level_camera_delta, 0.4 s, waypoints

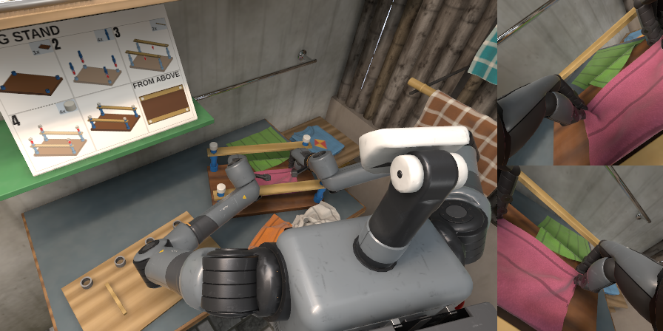R 226 876 855, -6 98 20, -27 -21 94, 0, tips 16 42 123, 24 50 125, 6 49 126, -13 47 121. L 26 879 813, -1 98 20, 8 20 -98, 0, tips 15 -42 124, 24 -52 125, 6 -47 124, -13 -47 121. Base. Camera 1730, 5 71 70, 100 -7 0

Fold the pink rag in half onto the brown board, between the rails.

R499506506500500500500t506529485i498480490m500489494r500500500 L499505506500500500501t506470485i498521490m500507496r500500500
